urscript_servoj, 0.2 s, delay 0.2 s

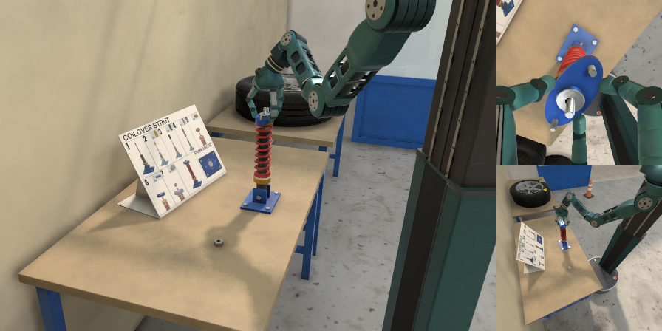R joints 73 36 85 32 -95 135, 282 -474 1024, 0 0 -100, -95 30 0, 59, tips 0 -41 152, 30 18 152, -32 18 152. Torso joints 766. Base. Camera 408 874 1450, -4 -91 -41, -100 4 2
servoj([1.2806, 0.6355, 1.4886, 0.5620, -1.6646, 2.3533])
rq_move(154)
set_thumb([0.000, -0.041, 0.152])
set_index([0.030, 0.018, 0.152])
set_middle([-0.032, 0.018, 0.152])
set_torso([0.766])
set_base([0.000, 0.000, 0.0000])

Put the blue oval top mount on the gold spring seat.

servoj([1.2803, 0.6356, 1.4876, 0.5614, -1.6635, 2.3527])
rq_move(142)
set_thumb([0.000, -0.045, 0.153])
set_index([0.034, 0.019, 0.152])
set_middle([-0.035, 0.020, 0.152])
set_base([0.000, 0.000, 0.0003])
